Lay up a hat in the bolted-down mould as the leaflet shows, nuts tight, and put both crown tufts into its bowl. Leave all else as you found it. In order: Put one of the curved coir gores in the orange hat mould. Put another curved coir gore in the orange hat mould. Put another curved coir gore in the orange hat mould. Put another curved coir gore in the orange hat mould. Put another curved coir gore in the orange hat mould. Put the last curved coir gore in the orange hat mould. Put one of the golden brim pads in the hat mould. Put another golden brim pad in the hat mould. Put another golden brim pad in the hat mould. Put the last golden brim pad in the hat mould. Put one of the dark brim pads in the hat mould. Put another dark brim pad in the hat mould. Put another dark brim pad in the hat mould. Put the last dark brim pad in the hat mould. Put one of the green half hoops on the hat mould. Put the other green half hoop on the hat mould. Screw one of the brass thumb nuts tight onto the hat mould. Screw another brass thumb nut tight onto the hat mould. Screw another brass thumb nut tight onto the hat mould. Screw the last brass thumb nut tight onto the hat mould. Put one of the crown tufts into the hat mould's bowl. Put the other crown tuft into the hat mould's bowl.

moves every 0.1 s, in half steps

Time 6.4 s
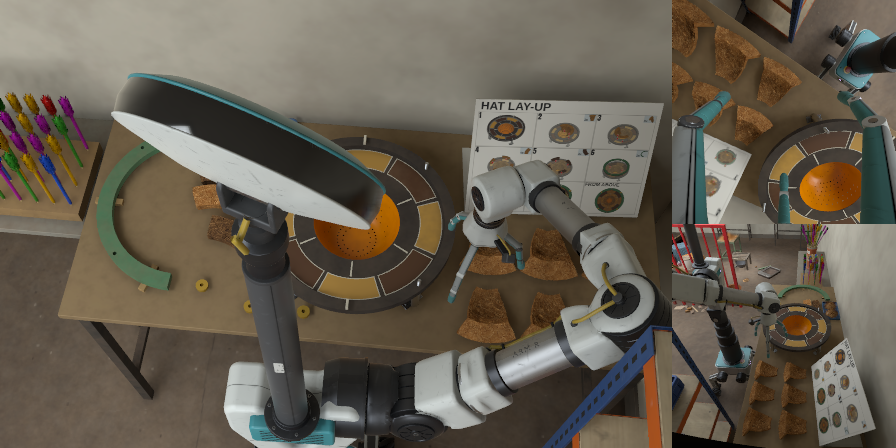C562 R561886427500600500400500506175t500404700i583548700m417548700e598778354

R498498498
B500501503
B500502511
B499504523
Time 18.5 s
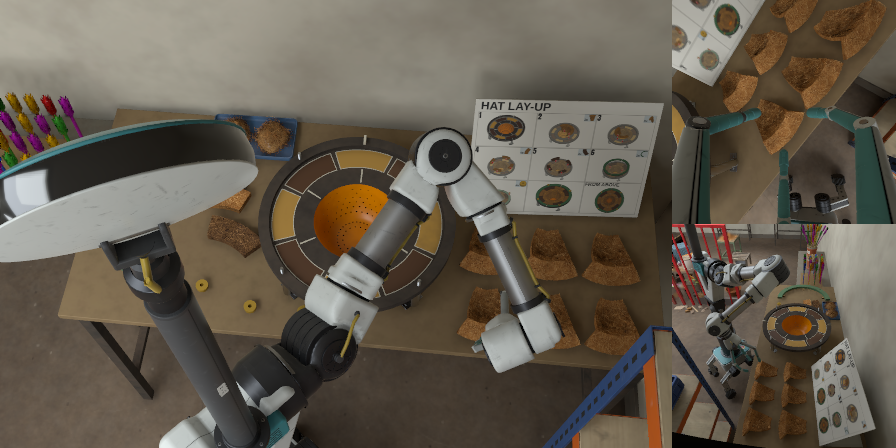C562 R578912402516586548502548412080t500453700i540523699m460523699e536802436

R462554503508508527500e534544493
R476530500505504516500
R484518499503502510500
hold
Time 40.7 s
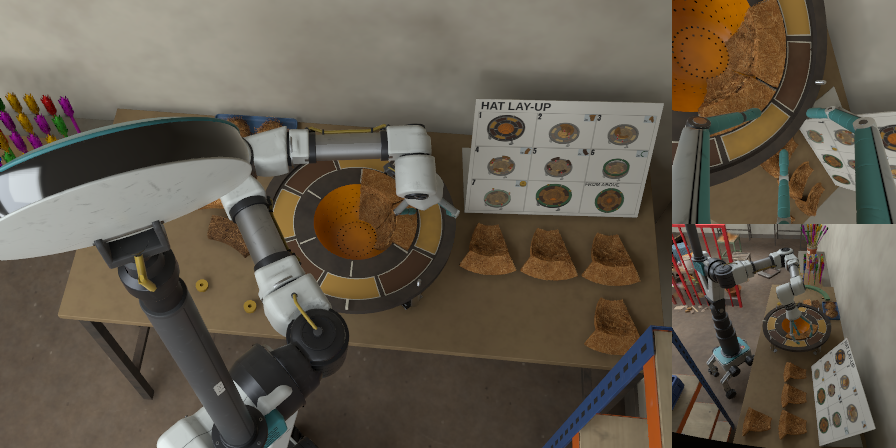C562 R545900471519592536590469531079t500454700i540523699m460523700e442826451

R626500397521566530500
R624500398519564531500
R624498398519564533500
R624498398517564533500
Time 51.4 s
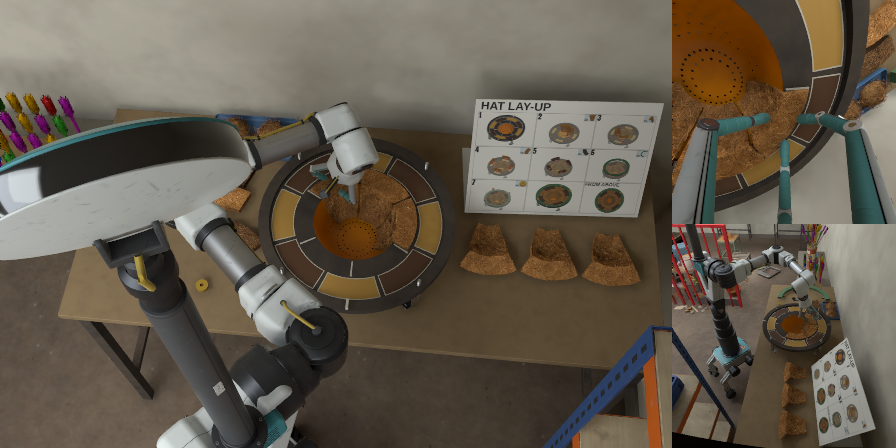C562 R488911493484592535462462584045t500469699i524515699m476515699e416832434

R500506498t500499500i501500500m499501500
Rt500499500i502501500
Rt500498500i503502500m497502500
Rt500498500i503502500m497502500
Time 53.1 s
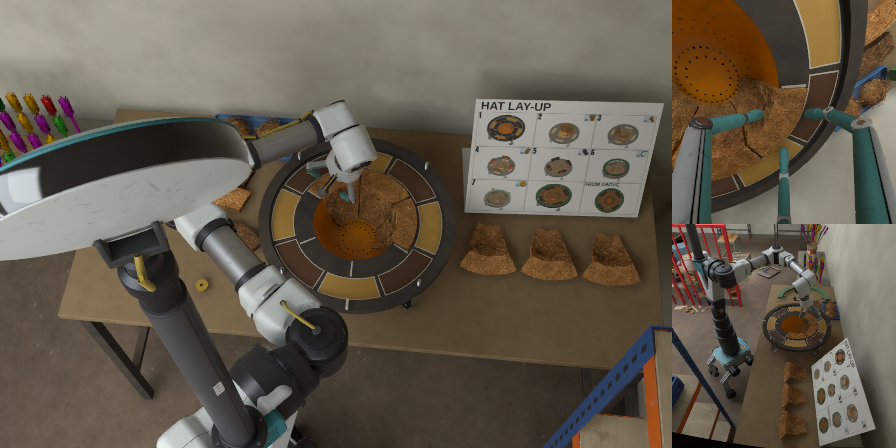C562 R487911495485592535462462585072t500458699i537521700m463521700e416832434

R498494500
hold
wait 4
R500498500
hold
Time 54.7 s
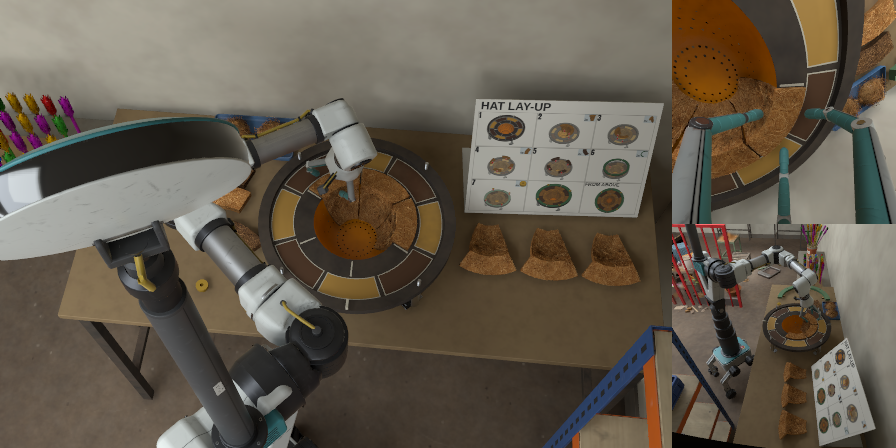C562 R487909495484592535462462585072t500458700i537521700m463521700e416831434

R520436476500516504500e510460505
R540432469497536512500t500496500e523448514
R565442457494562521500t500498500e538450525
R588458445492584529500e553452536
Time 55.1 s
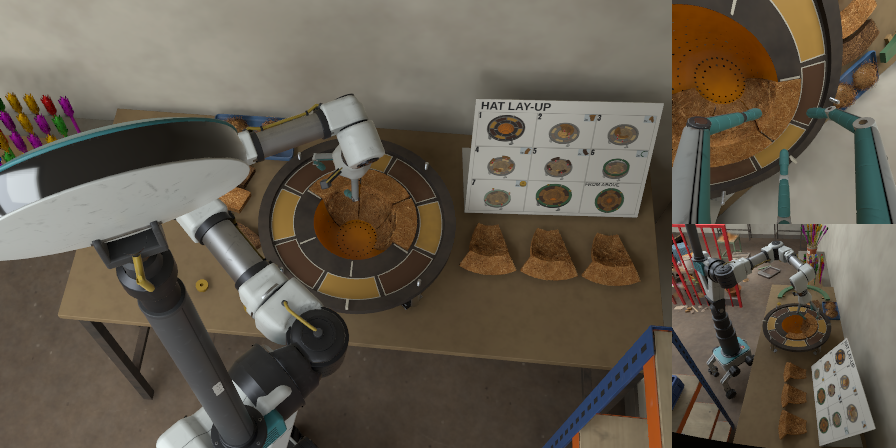C562 R493899491486592536481462590079t500454700i540523700m460523700e419823436

R601470438493596533500e568456543
R605478435493602535500e578454544
R607484433493602537500e586456547
R607490431493602537500
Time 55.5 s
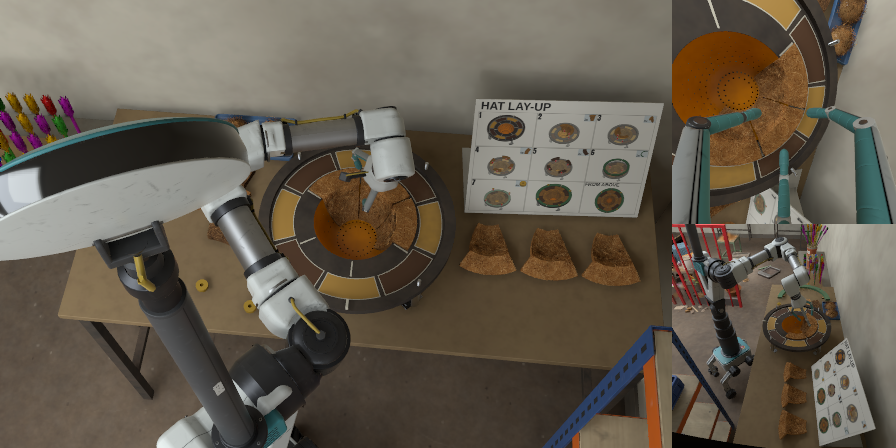C562 R511895481489591539541468585079t500454700i540523700m460523700e431815443

R609496431495602539500
R609500433495602539500
R609504433497602540500
R607506433499602540500
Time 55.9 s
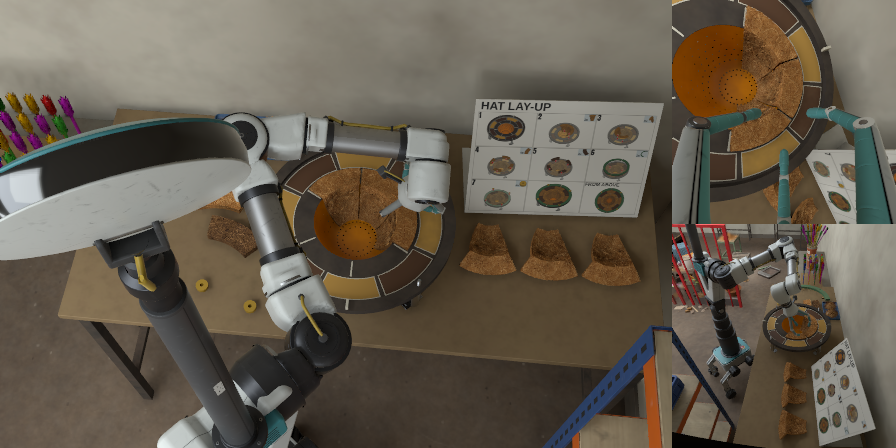C562 R530895470493590542588486545079t500454700i540523700m460523700e449809450

R607508431499602540500
R607510431499600542500
R607514433501600542500
R605516435504600544500
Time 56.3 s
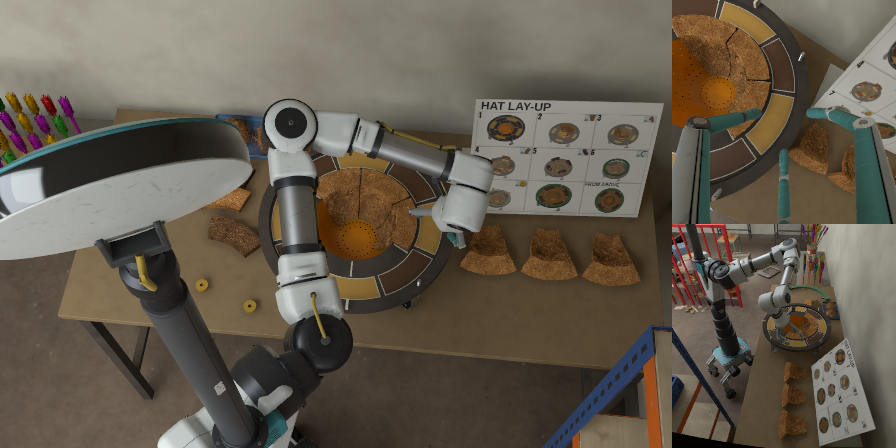C562 R549897460496589545599511487079t500454700i540523700m460523700e471805454

R601520438504600544500
R595524438504600546500
R590530443506600546500
R578542447508598546500
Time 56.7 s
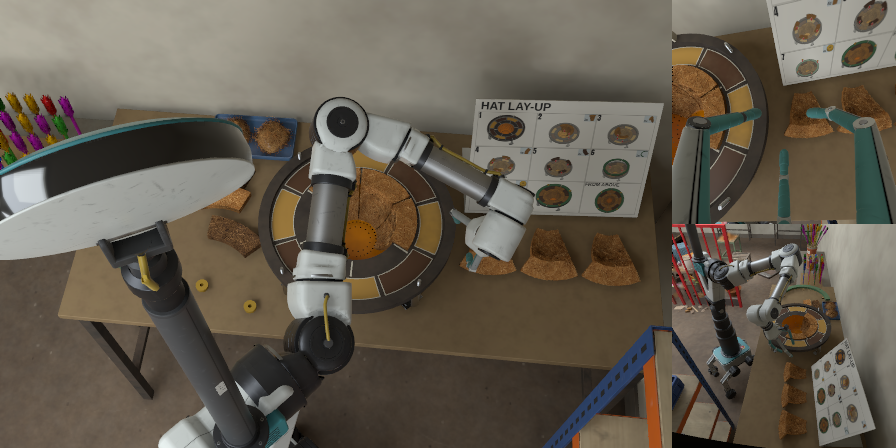C562 R566901450500588548569535436079t500454700i540523700m460523700e493804454

R563556457508598546500
R544570470508592544500
R521578484507580540500
R507570491507564532500
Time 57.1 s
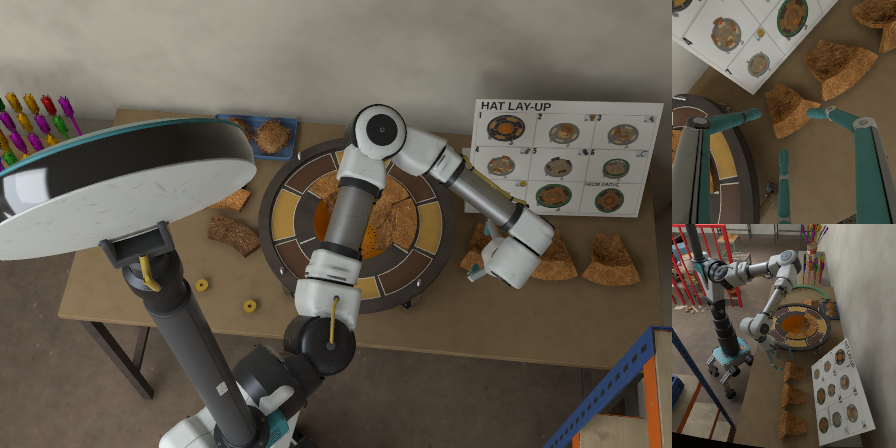C562 R576913445504586551515550415079t500454700i540523700m460523700e507806452

R500554496506546524500
R498532496503528514500
hold
hold
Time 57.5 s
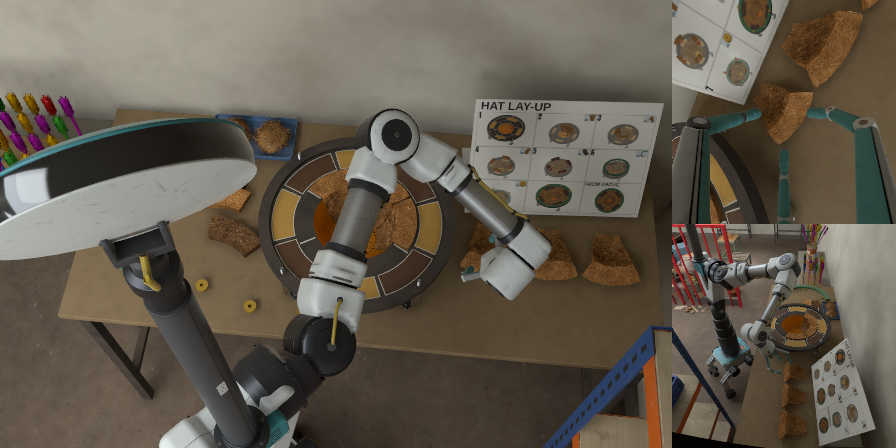C562 R576920445505585552491552415079t500454700i540523700m460523700e512807451

R500498498
hold
hold
R500516500
R502536504
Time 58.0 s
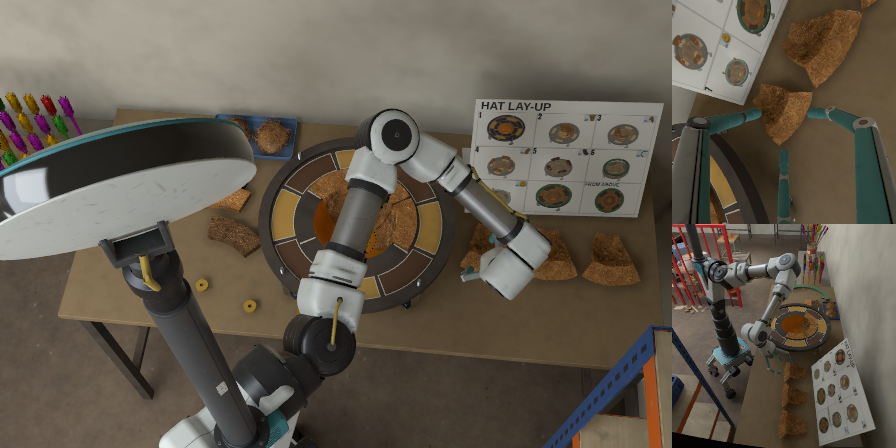C562 R576921445506585552491552415079t500454700i540523700m460523700e512807451

R504550506
R504554506
R502546504
R502538504
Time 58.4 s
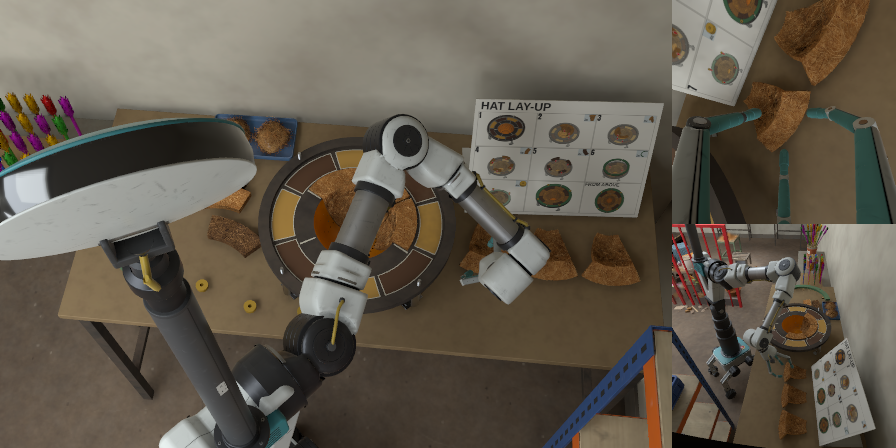C562 R576930446505585552491552415079t500454700i540523700m460523700e516811450

R500530504
R500526502t500503500i498499500m502498500
R500518500t500508500i493496500m507496500
R500510498t500512500i490494500m510494500
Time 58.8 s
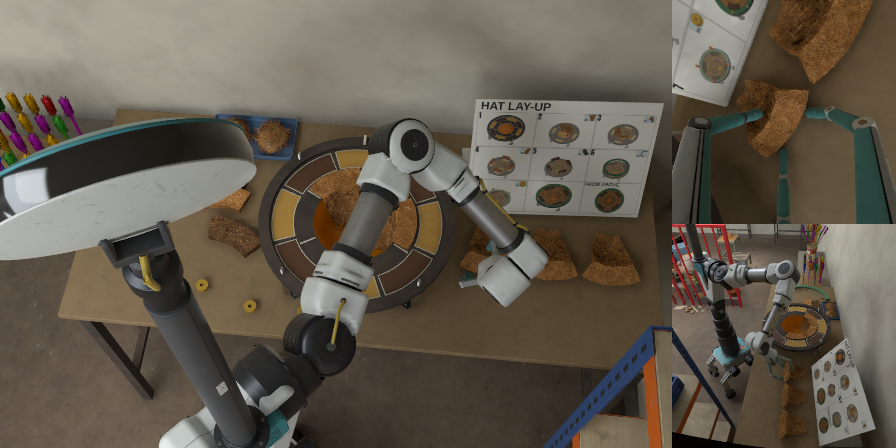C562 R577935447505585552491552415073t500458700i538521699m462520700e519813450

Rt500512500i489495500m511495500
Rt500500499i489495500m511495500
R500502498t500503499i497499499m504499499
Rt500507499i497498499m505498499
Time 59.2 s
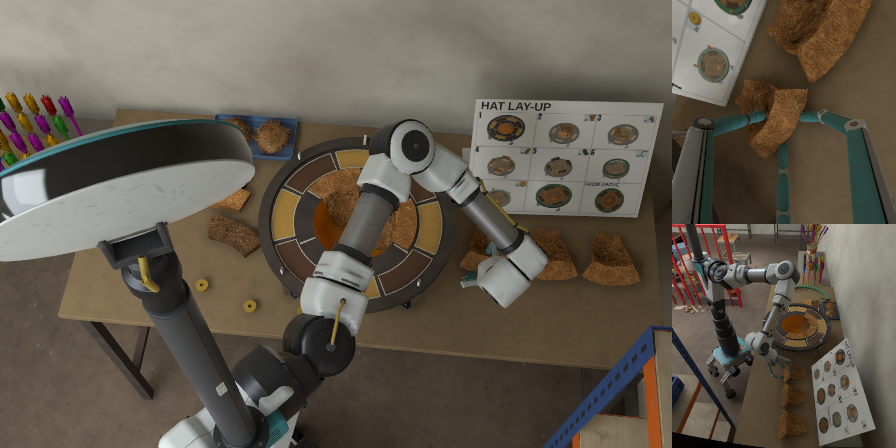C562 R577935447505585552491552415058t500461699i529516700m470516700e519813449

Rt500509499i500499499m503499499
Rt500507499i498498500m504498499
R500500498498500500500t500507499i498497500m504497499
hold
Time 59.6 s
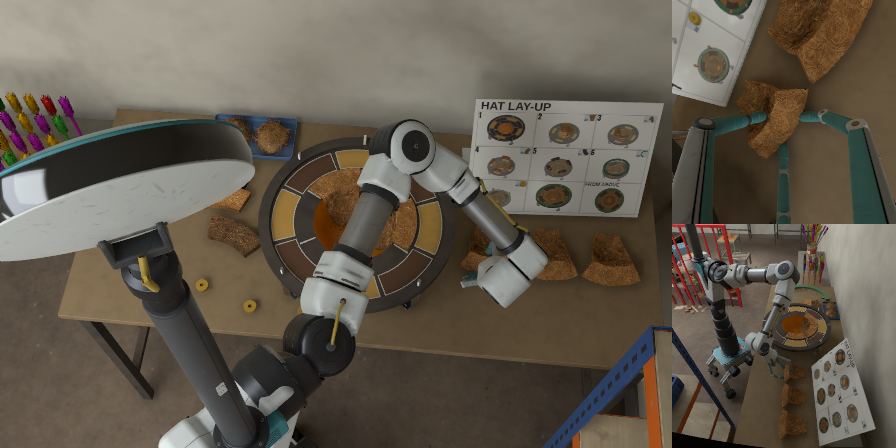C562 R577935447505585552491552415057t500463699i529516699m470516699e519813449

R500500498
Ri496498499m505498499
R500488498
R500464498
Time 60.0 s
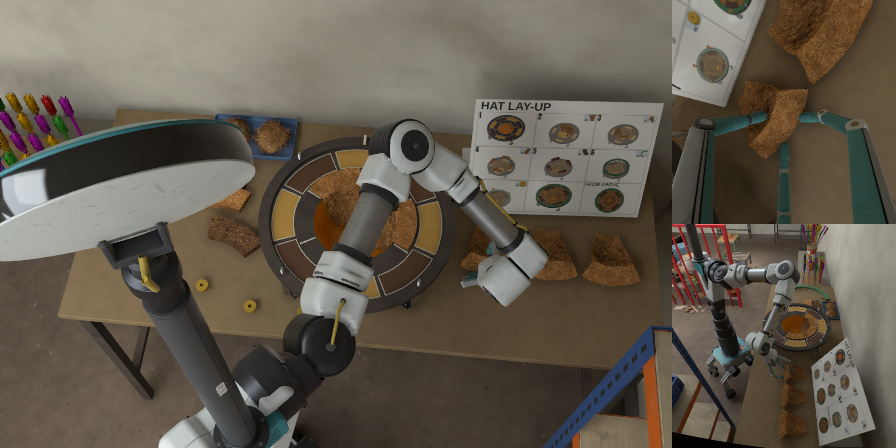C562 R577935447505586551491551415053t500464699i527516699m473516698e519813450

R500438498498498500500
R498418496494498498500
R498398498486494495500
R498376502475490492500t500506500i496497500m503496500
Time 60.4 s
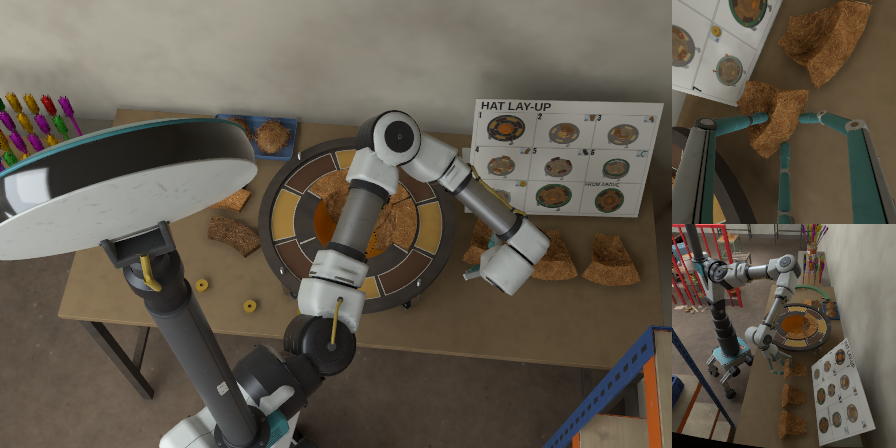C562 R577923447506587548493548413052t500466699i527517699m474517698e510808451

R490356505465484489500
R474348506459480487500
R446358506453478488500
R414380507451478488500
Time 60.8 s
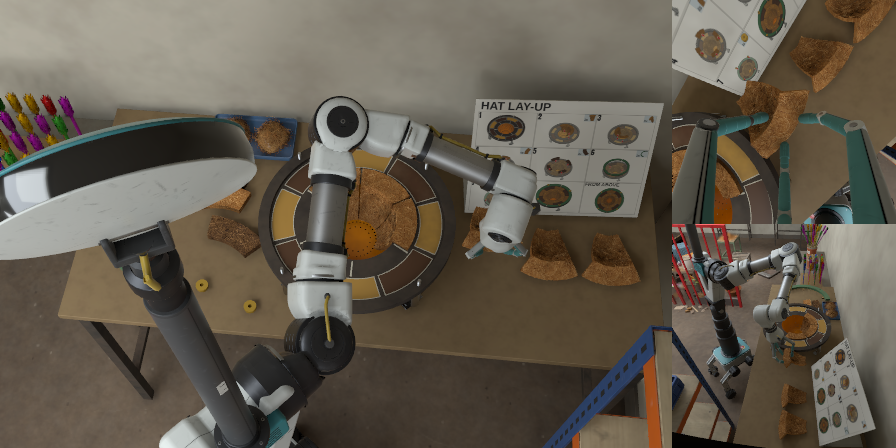C562 R573900447508596528505528404051t500467700i526517699m474516699e486803454

R382408508451478490500e317528499
R358436506451478492500e314542485
R344458505454478496500
R338472505454478498500
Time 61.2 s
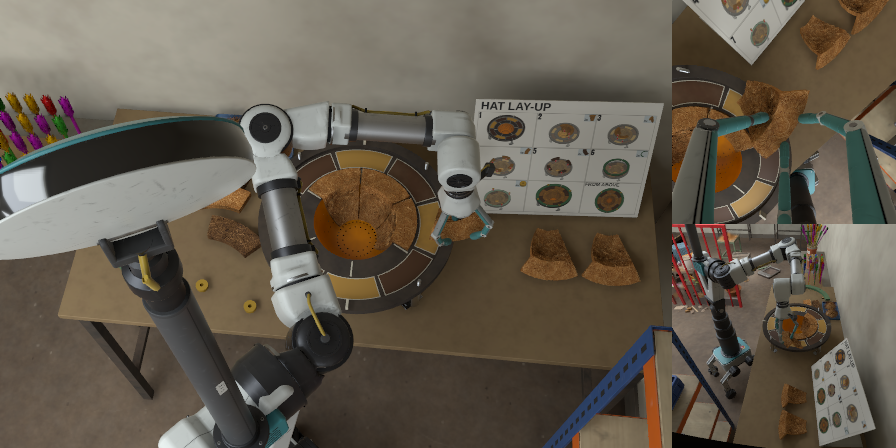C562 R551887447512599501519499402050t500467700i526517699m474516699e453808451

R334482508454478500500
R334490506454480500500e352566436
R346506503458482501500
R363526497462484503500
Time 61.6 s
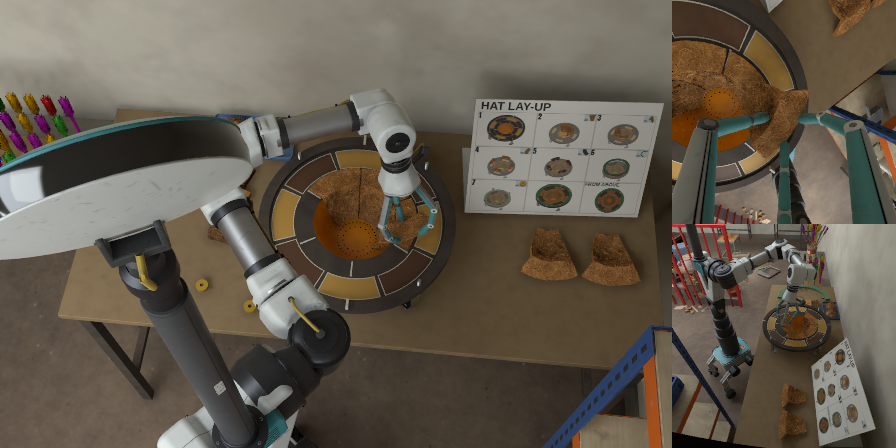C562 R523885446515596477531473409050t500467700i526517699m474516699e425820440

R401550488470488502500
R444572478480492504500
R480576476e485550493
R500566476e498534502
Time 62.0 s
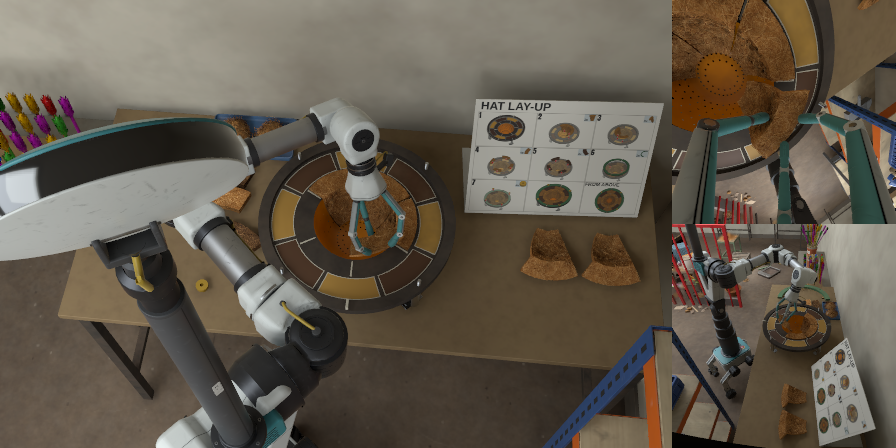C562 R510895443516592464536461415049t500467700i525516699m474516699e416831434

R505544482t500507499i495496499m505496499e502520504
R503522488
hold
hold
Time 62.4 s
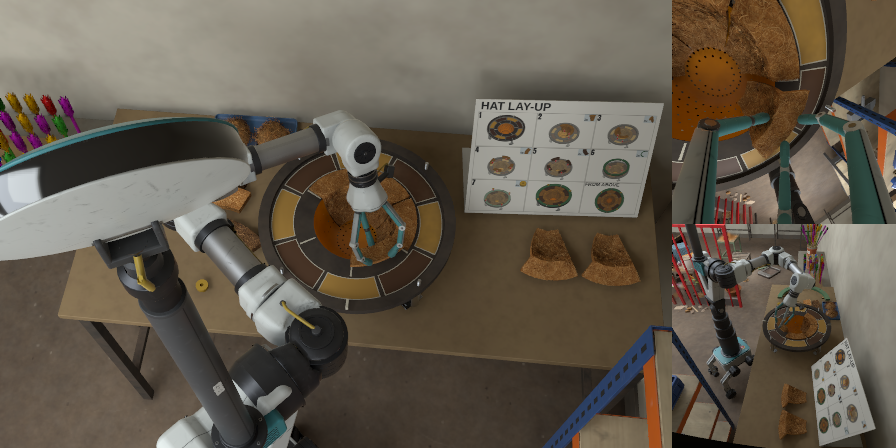C562 R511901441515592464536461415048t500468700i524517699m475516699e416833434

hold
R500516498
R498532498
R498542498
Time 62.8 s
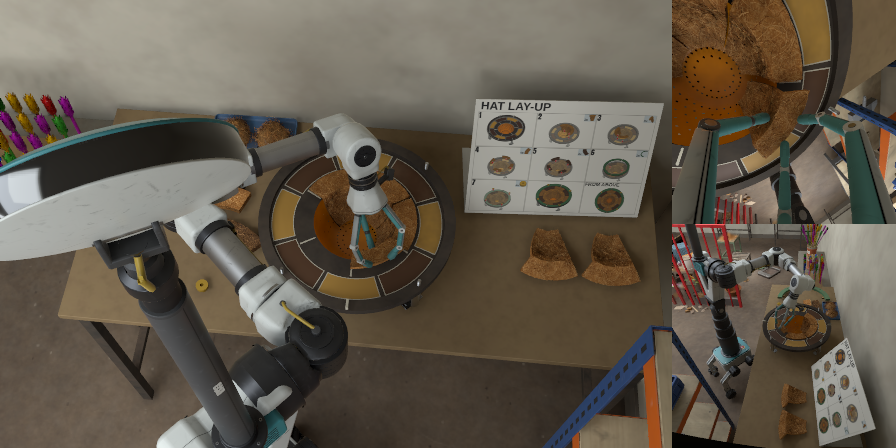C562 R511905441515592464536461415047t500469700i524516699m475516699e416834434

R498538498502498498500
R500532496
R502526496500496500500t500504499i498497499m503497499
R504516496500498500500t500501500i499499500m501499500
